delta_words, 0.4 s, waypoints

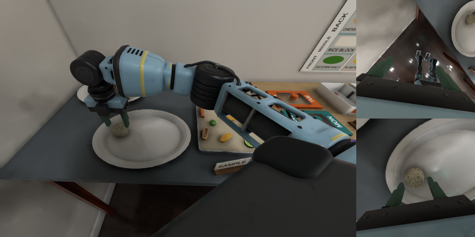R -222 364 336, 0 100 0, 100 0 -7, 60. L -353 115 2, 1 100 0, 85 0 53, 110. Base. Head -32 45. Camera 425, 0 71 70, 100 0 0

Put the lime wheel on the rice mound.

R right 71 up 32 near 7 tipaway 0 close 13 L right 0 B500500500 E501500
